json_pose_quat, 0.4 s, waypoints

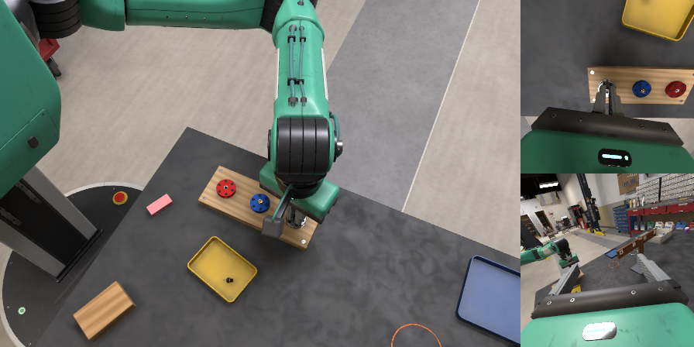R 624 -208 282, 46 88 -10, 88 -47 -6, 110. L 538 226 39, 0 0 -100, -100 5 0, 7. Camera 671 -43 701, -30 40 -87, 84 54 -4
{"right": {"position": [0.624, -0.208, 0.282], "rotation": [0.365, -0.647, -0.364, -0.561], "gripper": 0.110}, "left": {"position": [0.538, 0.226, 0.039], "rotation": [0.001, 0.689, -0.724, -0.001], "gripper": 0.007}}

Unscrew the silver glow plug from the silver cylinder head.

{"right": {"rotation": [0.365, -0.647, -0.365, -0.562]}, "left": {"position": [0.539, 0.226, 0.039], "rotation": [0.001, 0.744, -0.668, 0.003], "gripper": 0.000}}
